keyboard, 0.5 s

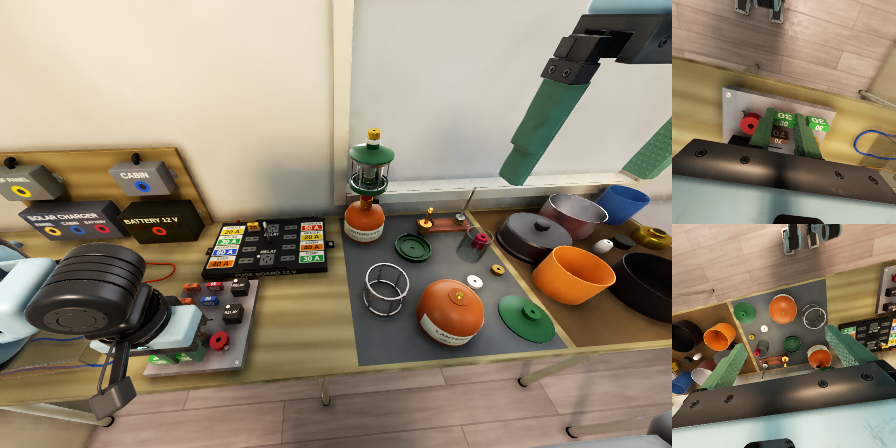R 210 92 173, 0 100 0, -100 0 -8, 110. L -250 415 125, 0 100 0, -100 0 -8, 28. Base. Camera 455, 0 68 73, 100 0 0

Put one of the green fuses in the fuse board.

L> d6 r49 w60 x28
